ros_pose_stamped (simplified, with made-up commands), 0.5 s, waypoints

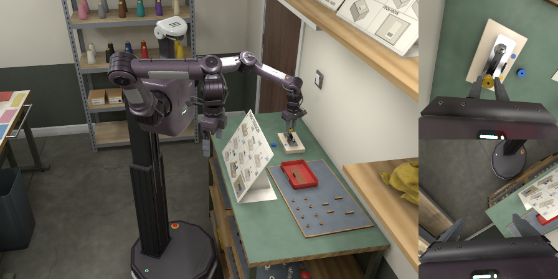R 396 -347 497, 0 0 -100, 0 100 0, 110. L 534 522 87, 0 0 -100, -68 -74 0, 27. Base. Camera 792 -1378 1238, -31 78 -55, 93 36 -1
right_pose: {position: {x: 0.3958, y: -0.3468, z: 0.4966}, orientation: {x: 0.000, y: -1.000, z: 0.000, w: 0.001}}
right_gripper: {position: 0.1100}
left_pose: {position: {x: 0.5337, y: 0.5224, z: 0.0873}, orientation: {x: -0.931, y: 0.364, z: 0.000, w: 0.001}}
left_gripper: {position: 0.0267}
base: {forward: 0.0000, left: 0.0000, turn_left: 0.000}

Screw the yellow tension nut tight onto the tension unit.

right_pose: {position: {x: 0.3958, y: -0.3472, z: 0.4965}, orientation: {x: 0.000, y: -1.000, z: 0.000, w: 0.001}}
left_pose: {position: {x: 0.5318, y: 0.5222, z: 0.0877}, orientation: {x: -0.867, y: 0.498, z: 0.002, w: -0.001}}
left_gripper: {position: 0.0417}
base: {forward: 0.0000, left: -0.0001, turn_left: 0.000}
